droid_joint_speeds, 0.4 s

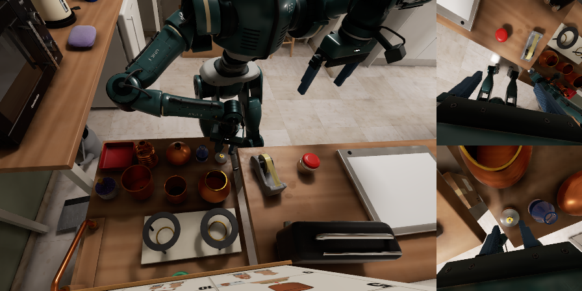R joints 60 56 -83 126 66 -85 100, 335 -204 82, 0 0 -100, -50 -86 0, 40. L joints 122 11 -94 82 -59 97 -107, 416 -11 420, 0 0 -100, 0 -100 0, 110. Torso joints 403. Base. Camera 688 -442 732, -48 29 -83, 37 92 10

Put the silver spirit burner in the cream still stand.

[-0.01, -0.01, -0.01, -0.01, -0.02, 0.01, 0.00, 0.77, 0.00, 0.00, 0.00, 0.00, 0.00, 0.00, 0.00, 0.00, 0.000, 0.000, 0.000, 0.000]
